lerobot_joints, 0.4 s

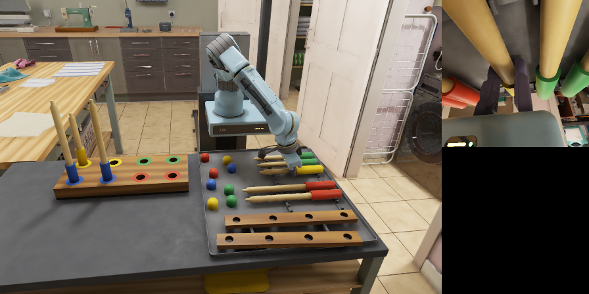R joints 17 57 44 95 -46 47 -66, 605 148 884, -1 26 -97, -100 0 0, 18. Torso joints 547. Base. Camera 1456 -221 1478, -86 11 -49, 12 99 1
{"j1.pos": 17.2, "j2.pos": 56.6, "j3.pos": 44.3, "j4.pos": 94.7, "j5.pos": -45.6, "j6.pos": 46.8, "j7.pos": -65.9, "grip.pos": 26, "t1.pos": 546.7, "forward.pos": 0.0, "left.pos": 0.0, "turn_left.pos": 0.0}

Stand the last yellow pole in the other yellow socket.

{"j1.pos": 19.6, "j2.pos": 48.5, "j3.pos": 44.3, "j4.pos": 95.5, "j5.pos": -45.9, "j6.pos": 55.8, "j7.pos": -70.6, "grip.pos": 0, "t1.pos": 546.7, "forward.pos": -0.2, "left.pos": 0.0, "turn_left.pos": 0.0}
